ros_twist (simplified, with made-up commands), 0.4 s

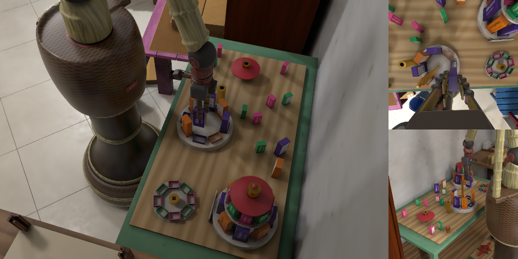R 510 53 995, 0 1 -100, 40 -92 -1, 23. Base. Camera 956 -513 1986, -35 42 -84, 76 65 0

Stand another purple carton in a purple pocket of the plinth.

twist: {linear: {x: 0.002, y: 0.000, z: -0.060}, angular: {x: 0.00, y: 0.00, z: 0.00}}
gripper: {position: 0.022}
cmd_vel: {linear: {x: 0.000, y: 0.000}, angular: {z: 0.000}}
